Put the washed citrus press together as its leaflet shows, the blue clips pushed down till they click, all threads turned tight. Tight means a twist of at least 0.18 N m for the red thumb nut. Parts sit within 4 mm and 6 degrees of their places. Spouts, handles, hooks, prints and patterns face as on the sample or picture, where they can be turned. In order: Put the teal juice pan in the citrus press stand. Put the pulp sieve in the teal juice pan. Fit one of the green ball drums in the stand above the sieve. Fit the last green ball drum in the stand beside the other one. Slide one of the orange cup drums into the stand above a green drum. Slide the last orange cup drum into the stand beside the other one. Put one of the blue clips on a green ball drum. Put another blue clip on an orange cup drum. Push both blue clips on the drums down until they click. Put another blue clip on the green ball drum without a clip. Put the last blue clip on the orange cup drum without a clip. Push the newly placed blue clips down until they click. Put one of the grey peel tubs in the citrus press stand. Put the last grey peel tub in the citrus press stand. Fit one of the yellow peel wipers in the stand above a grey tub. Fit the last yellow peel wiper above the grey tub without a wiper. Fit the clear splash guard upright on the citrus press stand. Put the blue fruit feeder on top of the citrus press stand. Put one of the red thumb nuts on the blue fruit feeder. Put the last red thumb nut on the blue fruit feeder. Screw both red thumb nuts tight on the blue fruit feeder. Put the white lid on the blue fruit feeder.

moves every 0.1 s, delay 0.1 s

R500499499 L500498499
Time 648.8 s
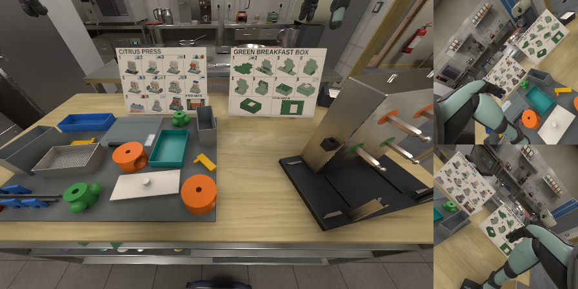C545 R540504325500600500504500600081t513490603i518589604m503590605e596493264 L445500299500600500496500400080t513510603i518411604m503410605e389501256

hold
R497500498500499502500 L501499498
R492502498499499506500 L501499498
R487504497498498510500e502505504
R482506497497497514500e503506504
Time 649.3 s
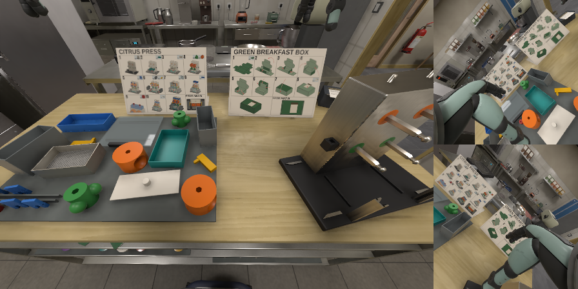C545 R537505325494600499502502600081t513490603i518589604m503590605e596494265 L445500299500600500496500400080t513510603i518411604m503410605e389501256

R477506494495498518500e504509506
R471506491493498522500e505512508
R466504488490498527500e506515509
R464499484486499533500e508517509
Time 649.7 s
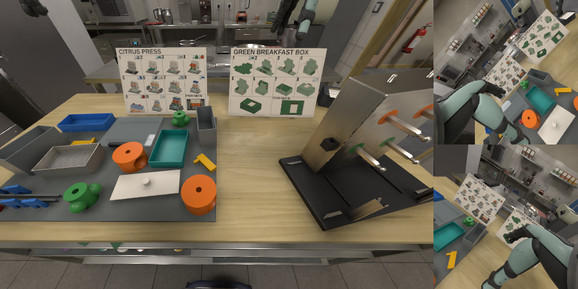C545 R527508322470595491498508600081t513490603i518589604m503590605e598497267 L445500299500600500496500400080t513510603i518411604m503410605e389501256

R463493480482500537500e510519508
R464484477477501541500e510520508
R468475475470503544500e511523508
R475466476463504546500e512523506
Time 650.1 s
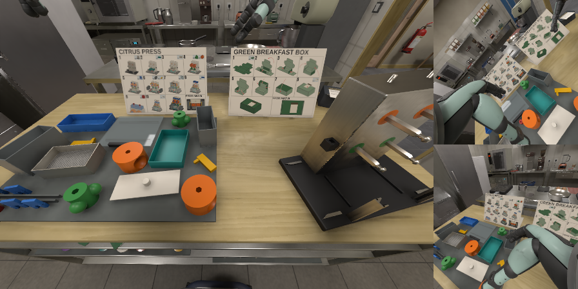C545 R509505314427561470488531594081t513490603i518589604m503590605e602504270 L445500299500600500496500400080t513510603i518411604m503410605e389501256

R485457480455505548500e512525506
R498451488448505549500e514529505
R512450499442503549500e513527503
R524453510437502548500e513526501
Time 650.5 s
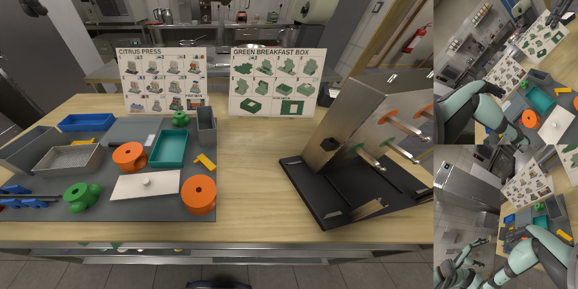C545 R501484306409475466458566563081t513490603i518589604m503590605e607514272 L445500299500600500496500400080t513510603i518411604m503410605e389501256

R534462522434500546500e513527500
R541475532434499545500
R544490539434499542500
R542505542436499540500
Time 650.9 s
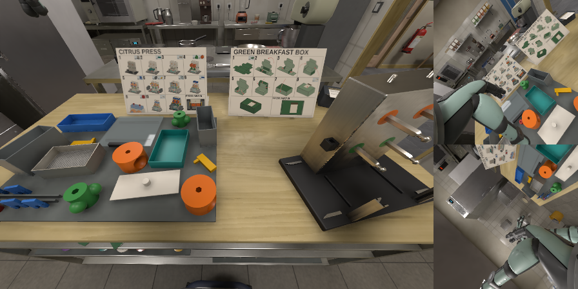C545 R516466317452417527413550500081t513490603i518589604m503590605e613524270 L445500299500600500496500400080t513510603i518411604m503410605e388501256

R538520540438501537500e507514497
R534534535440502534500
R528545528442503530500e507509495
R523553518444505526500e505507496
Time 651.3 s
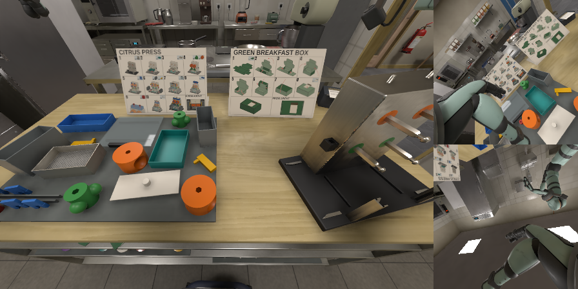C545 R534476337491461592403483483081t513490603i518589604m503590605e617530268 L445500300500600500496500400080t513510603i518411604m503410605e388501256

R519558507446506522500e506504494
R515558496449506519500e505503494
R511557486452507516500e504502495
R508552477455507512500e504501495
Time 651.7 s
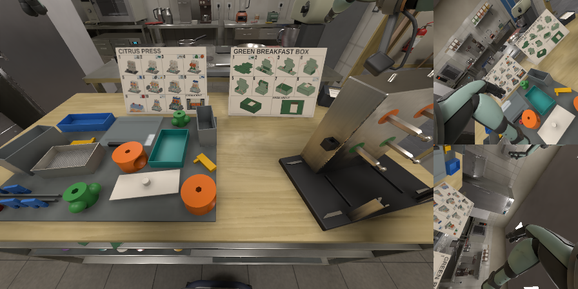C545 R543504341499540592416450521081t513490603i518589604m503590605e620532265 L445500299500600500496500400080t513510603i518411604m503410605e388501256

R507548472458506508500e503503497
R506541469463505505500e502504498
R506534467467505503500e502503498
R506527467470505501500e502501498
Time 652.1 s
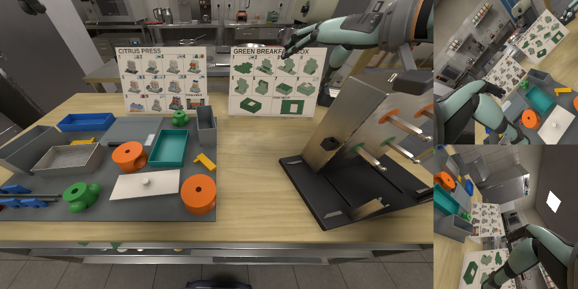C545 R547527328497586552427463557081t513490603i518589604m503590605e622533262 L445500299500600500496500400080t513510603i518411604m503410605e388500256

R506522469474503500500e501502499
R505516473479502499500e501501499
R504512478483502499500e500501500
R504508482487502499500e501503500
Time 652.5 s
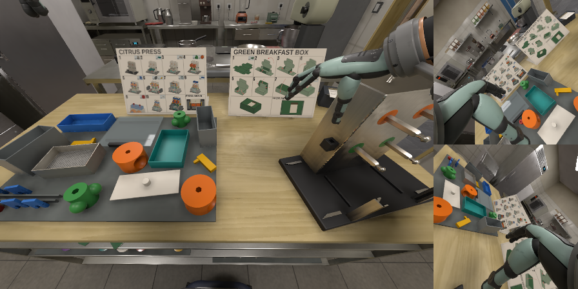C545 R549539314498599515431488571081t513490603i518589604m503590605e623533260 L445500299500600500496500400080t513510603i518411604m503410605e388501256

R503505486491501499500e500503501
R502502491495500499500
hold
R500499498499500500500
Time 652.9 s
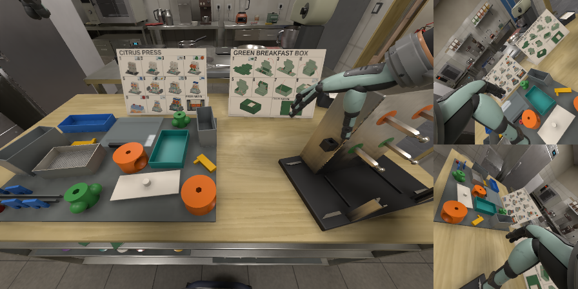C545 R551542308500600501432499573081t513490603i518589604m503590605e623534260 L445500300500600500496500400080t513510603i518411604m503410605e388501257

hold
hold
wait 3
R500497498
hold
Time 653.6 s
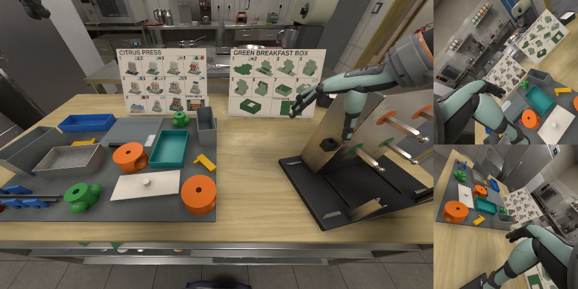C545 R551543308500600500432500573081t513490603i518589604m503590605e623534260 L445500300500600500496500400080t513510603i518411604m503410605e388501257

hold
hold
B500503500
B499511500
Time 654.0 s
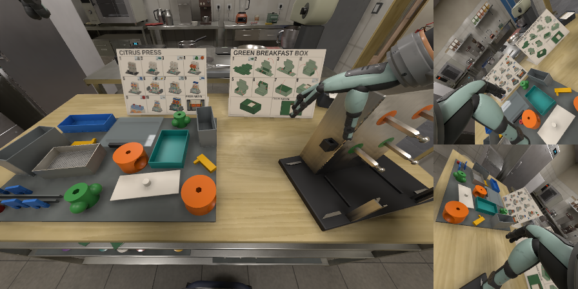C545 R551542308500600500432500573081t513490603i518589604m503590605e623534260 L445500300500600500496500400080t513510603i518411604m503410605e388501257

B498521501
B497530501
B497539502
B496548502
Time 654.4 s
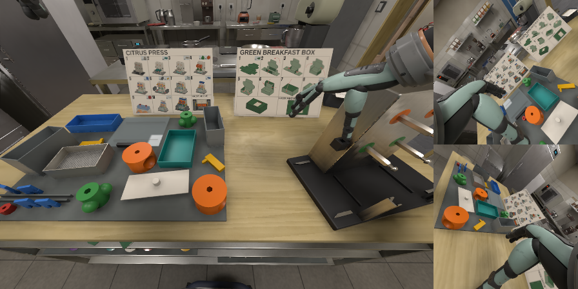C545 R550542308500600500432500573081t513490603i518589604m503590605e622534260 L445500300500600500497500400080t513510603i518411604m503410605e387501256

B495554502
R498498499 B495559502
B495563502
B494566502
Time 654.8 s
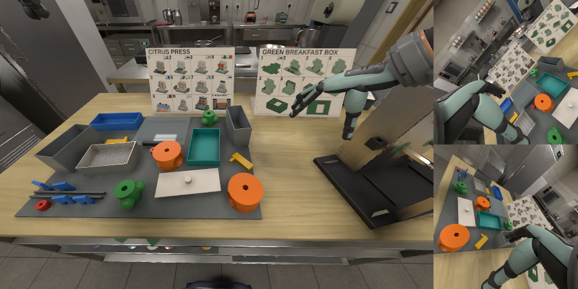C545 R550542308500600500432500573081t513490603i518589604m503590605e626534260 L445500300500600500496500400080t513510603i518411604m503410605e391501257

B494567503
B494567503
B494565503
B495561502
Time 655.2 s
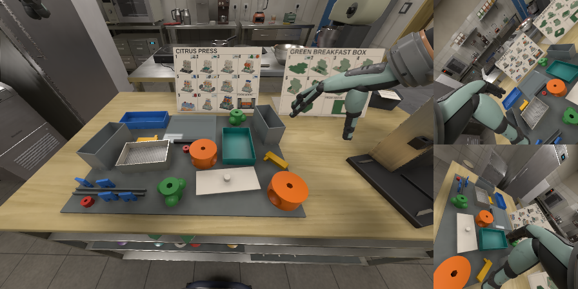C545 R551542308500600500432500573081t513490603i518589604m503590605e624534260 L445500300500600500496500400080t513510603i518411604m503410605e389501257

B495556502
B496551502
B496544502
B497535501
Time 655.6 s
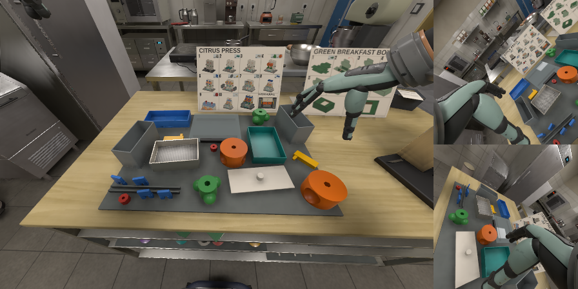C545 R551542308500600500432500573081t513490603i518589604m503590605e626534260 L445500300500600500496500400080t513510603i518411604m503410605e392501257

B498526501
B499517501
hold
hold
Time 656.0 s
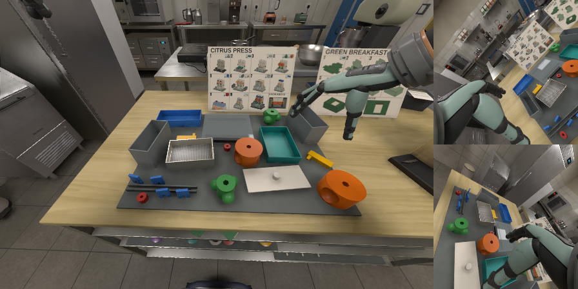C545 R551542308500600500432500573081t513490603i518589604m503590605e625534260 L446501300500600500496500400080t513510603i518411604m503410605e390501257

hold
hold
hold
hold
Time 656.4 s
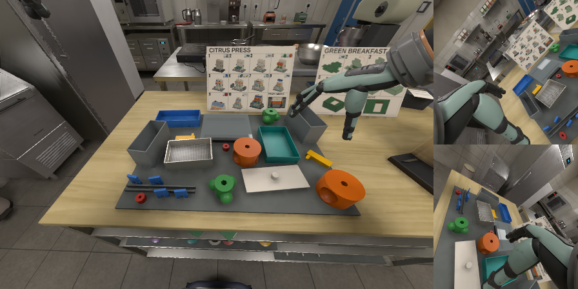C545 R551542308500600500432500573081t513490603i518589604m503590605e623534260 L445500300500600500496500400080t513510603i518411604m503410605e388501257

hold
hold
hold
B500497502
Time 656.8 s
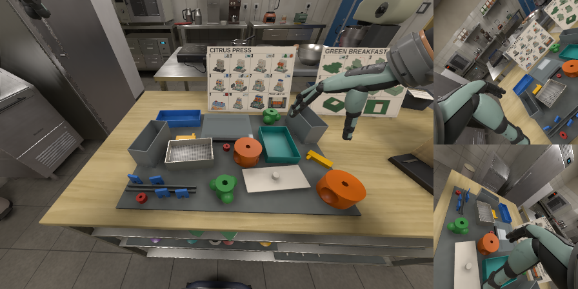C545 R551542308500600500432500573081t513490603i518589604m503590605e623534260 L445500300500600500496500400080t513510603i518411604m503410605e388501257

B499487509
B498473518
B498460527
B498450534
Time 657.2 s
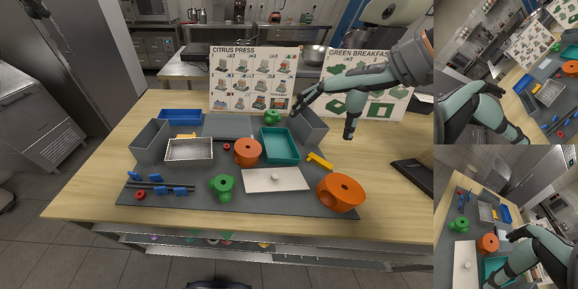C545 R551542308501600500432500573081t513490603i518589604m503590605e624534258 L446501300501600500496500400080t513510603i518411604m503410605e389501258

B498444538
B498443538
B498447536
B498456530
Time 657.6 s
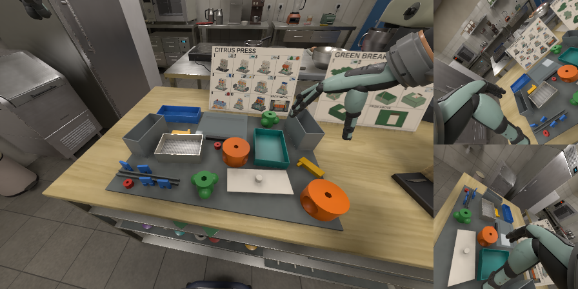C545 R550542308499600500432500573081t513490603i518589604m503590605e620534259 L445500300500600500496500400080t513510603i518411604m503410605e385501259

B499467522
B499481513
hold
hold
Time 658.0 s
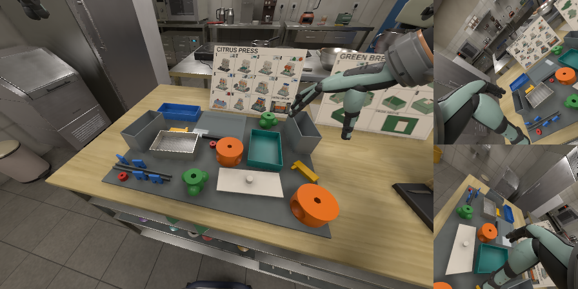C545 R550542308499600500432500573081t513490603i518589604m503590605e621534260 L445500300500600500496500400080t513510603i518411604m503410605e386501257

hold
hold
hold
hold
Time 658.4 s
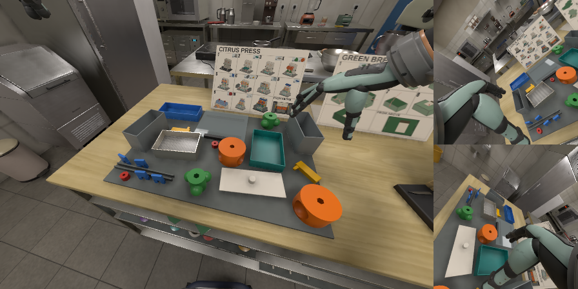C545 R551542308500600500432500573081t513490603i518589604m503590605e624534260 L445500300500600500496500400080t513510603i518411604m503410605e389501257

hold
hold
hold
hold
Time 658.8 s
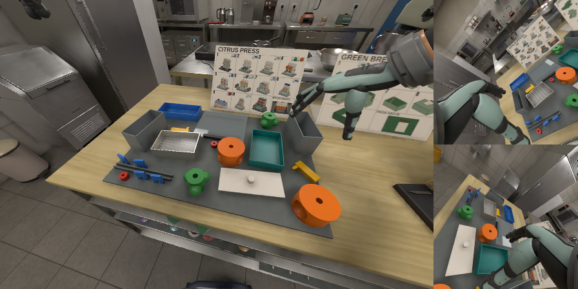C545 R551542308500600500432500573081t513490603i518589604m503590605e623534260 L445500300500600500496500400080t513510603i518411604m503410605e388501257

R500499499 L500499499
R500500499e500500500 L501500499e499499501
R500500499e500498498 Le498496499
Re500496497 Le496494497
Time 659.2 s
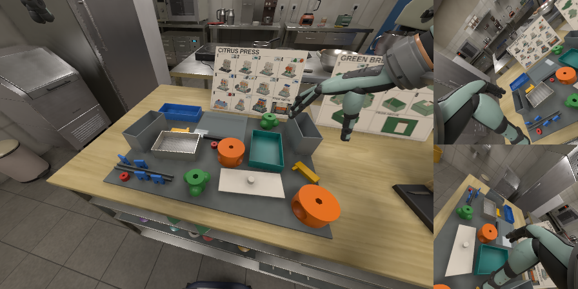C545 R551544308500600500432500573081t513490603i518589604m503590605e623535260 L446502300500600500496500400080t513510603i518411604m503410605e388502257

Re500495496 Le495492496
R500500499e500493495 L499500499e494490495
Re500492494 Le494489494
Re500492494 Le495488494
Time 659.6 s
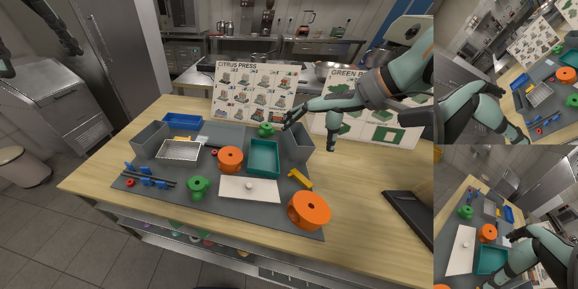C542 R551552313500600500432500573081t513490603i518589604m503590605e624541263 L446511305500600500496500400080t513510603i518411604m503410605e386507260

Re499493495 L500499500e495487494
R500499499e499493495 Le495486494
Re499492495 Le496487494
R500499499e499494496 L500499498e497489495
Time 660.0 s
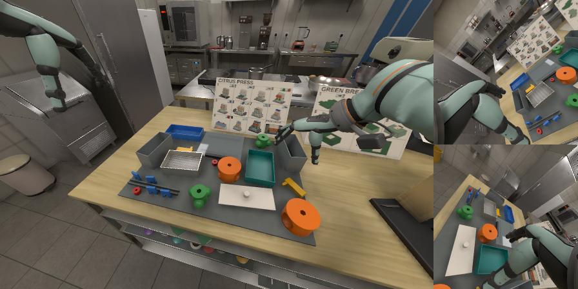C540 R551564319500600500432500573081t513490603i518589604m503590605e624548265 L446522312500600500496500400080t513510603i518411604m503410605e384512263

R500498499e499495497 L500498498e498492497
Re499496498 Le499493498
L500498499
hold
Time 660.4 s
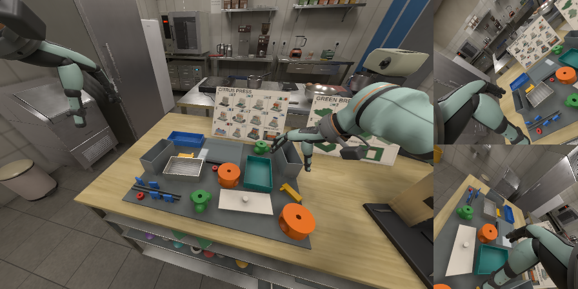C538 R551570323500600500432500573081t513490603i518589604m503590605e624551267 L446528315500600500496500400080t513510603i518411604m503410605e383514264

hold
hold
hold
R500499500
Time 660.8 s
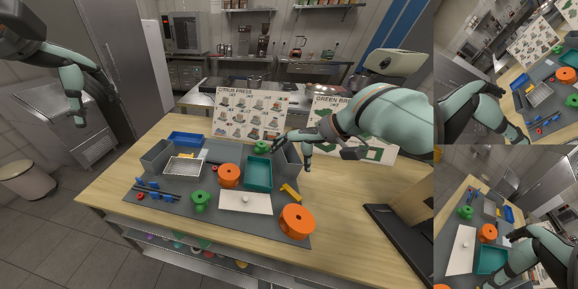C538 R551570322500600500432500573081t513490603i518589604m503590605e624551266 L446528315500600500496500400080t513510603i518411604m503410605e383514263

R502504505499497499500t500506501i500494501m500494500
R504512513499493497500t500511501i500489501m500488500
R506520522498488496500t500511501i500488501m500488500
R508526528497485495500t500512500i500489500m500488500
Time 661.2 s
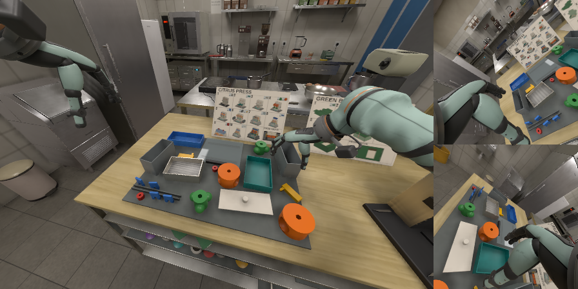C538 R553574327503600498427503568071t513498605i518580606m503581605e623554269 L446528315500600500496500400080t513510603i518411604m503410605e383514264

R509529530497485494500t500511500i500489500m500488500
R508530530497484493500t500512500i500490500m500488500
R508529530498484493500t500512500i500489500m500488500
R508529530498484494500t500511500i500489500m500489500
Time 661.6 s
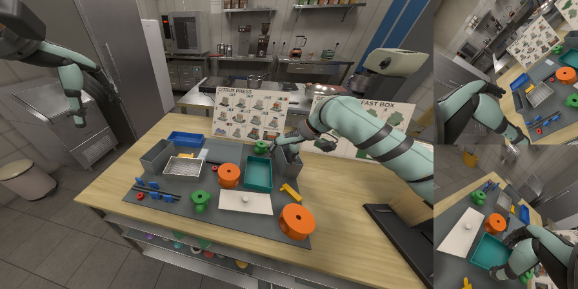C538 R557587340512599494413513548043t513511605i518567606m504566605e616561277 L446528315500600500496500400080t513510603i518411604m503410605e383514263

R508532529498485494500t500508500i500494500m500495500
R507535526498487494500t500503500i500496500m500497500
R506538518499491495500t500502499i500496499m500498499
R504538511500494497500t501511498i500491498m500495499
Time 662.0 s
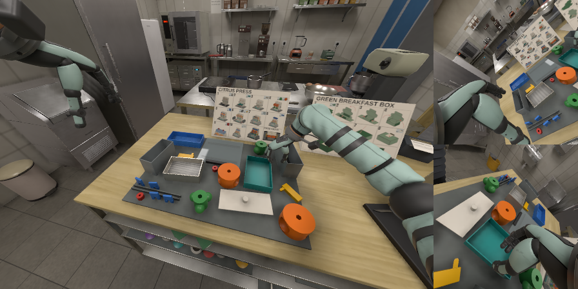C538 R561603353521598493407522528026t513520605i518558606m504559605e604567286 L446528314500600500496500400080t513510603i518411604m503410605e383514263

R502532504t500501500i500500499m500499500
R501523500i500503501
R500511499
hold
